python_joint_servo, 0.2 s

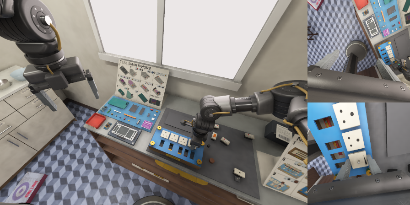R joints 83 26 -115 106 -64 -13 -83, 451 -196 877, 0 0 -100, 94 -33 0, 46. L joints 146 39 -115 131 -71 39 -152, 380 259 1267, 0 0 -100, 48 -88 0, 110. Torso joints 838. Base. Camera 130 5 1534, 69 4 -72, 6 -100 0
right.servo_j([1.450, 0.459, -2.015, 1.843, -1.113, -0.231, -1.452])
right.gripper.move(0.046)
left.servo_j([2.540, 0.683, -2.008, 2.289, -1.246, 0.689, -2.659])
left.gripper.move(0.110)
torso.move(0.838)
base.move(0.000, 0.000, 0.000)

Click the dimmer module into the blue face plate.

right.servo_j([1.434, 0.455, -2.019, 1.824, -1.101, -0.241, -1.465])
right.gripper.move(0.038)
